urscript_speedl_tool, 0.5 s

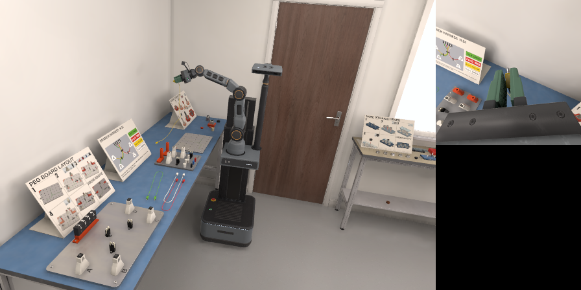R -278 454 2158, -91 38 -14, -26 -30 92, 10. Base. Camera 987, 3 41 91, 100 -7 0

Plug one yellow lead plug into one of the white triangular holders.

speedl(in_tool([0.222, 0.055, -0.164, -0.43, 0.59, 0.38]), a=5)
rq_move(255)
set_base([0.000, 0.000, 0.000])
